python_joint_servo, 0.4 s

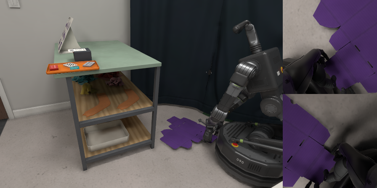R joints 40 13 -71 54 -154 40 -35, 331 -49 70, 0 70 -71, -5 -71 -70, 39, tips 15 10 116, 15 84 117, 6 44 75, -10 40 66, -22 39 60. L joints 41 14 -72 54 -152 41 -39, 333 52 70, -4 -70 -71, 1 -72 70, 39, tips 15 -9 116, 15 -84 117, 6 -43 74, -10 -40 66, -21 -39 60. Torso joints 6. Base. Camera -162 1379 1148, 66 -60 -44, -66 -75 2
right.servo_j([0.691, 0.234, -1.246, 0.942, -2.683, 0.698, -0.613])
right.gripper.move(0.039)
right.move_thumb(0.015, 0.010, 0.116)
right.move_index(0.015, 0.084, 0.117)
right.move_middle(0.006, 0.044, 0.075)
right.move_ring(-0.010, 0.040, 0.066)
right.move_little(-0.022, 0.039, 0.060)
left.servo_j([0.709, 0.237, -1.261, 0.935, -2.653, 0.707, -0.686])
left.gripper.move(0.039)
left.move_thumb(0.015, -0.009, 0.116)
left.move_index(0.015, -0.084, 0.117)
left.move_middle(0.006, -0.043, 0.074)
left.move_ring(-0.010, -0.040, 0.066)
left.move_little(-0.021, -0.039, 0.060)
torso.move(0.006)
base.move(0.000, 0.000, 0.000)

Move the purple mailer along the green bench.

right.servo_j([0.728, 0.335, -1.248, 1.203, -2.546, 0.913, -0.620])
right.gripper.move(0.024)
right.move_thumb(0.015, 0.009, 0.116)
right.move_index(0.016, 0.073, 0.116)
right.move_middle(0.006, 0.044, 0.074)
right.move_ring(-0.010, 0.041, 0.066)
right.move_little(-0.021, 0.039, 0.059)
left.servo_j([0.745, 0.330, -1.252, 1.188, -2.523, 0.928, -0.700])
left.gripper.move(0.025)
left.move_thumb(0.015, -0.010, 0.115)
left.move_index(0.016, -0.073, 0.116)
left.move_ring(-0.010, -0.041, 0.065)
left.move_little(-0.021, -0.039, 0.059)
